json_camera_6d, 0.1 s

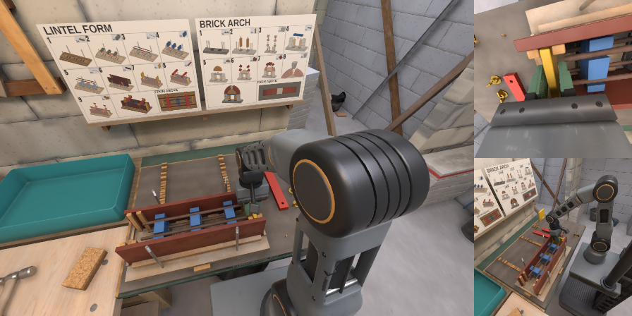R 46 162 625, 5 87 49, -98 14 -15, 22. Base. Head -12 44. Camera 677, 0 -72 -69
{"arm": {"position": [0.046, 0.162, 0.625], "rotation": [0.201, 0.471, -0.859, -0.978, 0.141, -0.152], "gripper": 0.022}, "base": [0.000, 0.000, 0.000], "head": [-0.209, 0.767]}

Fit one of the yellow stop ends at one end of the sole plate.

{"arm": {"position": [0.046, 0.161, 0.625], "rotation": [0.197, 0.471, -0.860, -0.979, 0.140, -0.148], "gripper": 0.026}, "base": [0.000, 0.000, 0.000], "head": [-0.208, 0.766]}
